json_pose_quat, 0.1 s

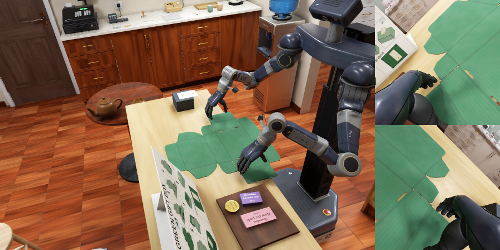R 472 -252 43, -17 0 -99, 99 1 -17, 79, tips 15 0 124, 21 93 126, 4 94 125, -12 95 122, -28 96 107. L 503 168 42, -17 3 -99, -97 16 17, 96, tips 15 12 123, 21 -106 124, 4 -103 126, -13 -107 122, -28 -104 102. Base. Camera 1007 895 914, -23 -77 -60, -94 34 -7
{"right": {"position": [0.472, -0.252, 0.043], "rotation": [0.062, -0.701, -0.708, 0.060], "gripper": 0.079, "thumb": [0.015, 0.000, 0.124], "index": [0.021, 0.093, 0.126], "middle": [0.004, 0.094, 0.125], "ring": [-0.012, 0.095, 0.122], "little": [-0.028, 0.096, 0.107]}, "left": {"position": [0.503, 0.168, 0.042], "rotation": [0.055, 0.644, -0.761, -0.064], "gripper": 0.096, "thumb": [0.015, 0.012, 0.123], "index": [0.021, -0.106, 0.124], "middle": [0.004, -0.103, 0.126], "ring": [-0.013, -0.107, 0.122], "little": [-0.028, -0.104, 0.102]}, "base": [0.000, 0.000, 0.000]}

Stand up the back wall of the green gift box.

{"right": {"position": [0.477, -0.250, 0.067], "rotation": [0.063, -0.711, -0.699, 0.039], "gripper": 0.069, "thumb": [0.015, 0.007, 0.125], "index": [0.021, 0.090, 0.126], "middle": [0.004, 0.091, 0.125], "ring": [-0.012, 0.091, 0.122], "little": [-0.028, 0.094, 0.108]}, "left": {"position": [0.493, 0.143, 0.051], "rotation": [0.043, 0.603, -0.794, -0.055], "middle": [0.004, -0.106, 0.126]}}
